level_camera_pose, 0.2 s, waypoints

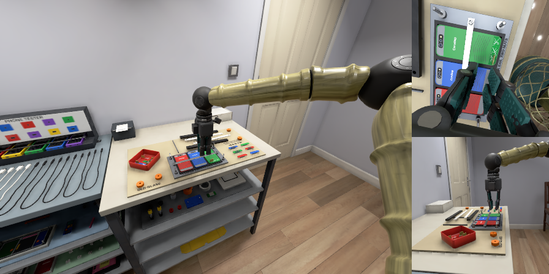R -8 385 561, 0 100 1, 30 1 -95, 21. Camera 475, 0 50 87, 100 0 0
R498596390500600501530501405021

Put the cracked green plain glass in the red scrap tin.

R507598390501600500539500408021
